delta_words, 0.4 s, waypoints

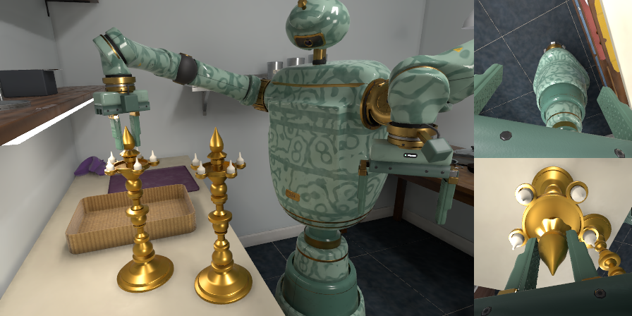R -264 156 678, 0 100 0, 68 0 73, 31. L 275 239 459, 1 100 1, -93 0 36, 110. Base. Camera 523, -1 28 96, 100 3 0

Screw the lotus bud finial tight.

R down 1 cw 49 close 30 L right 0 B500500500
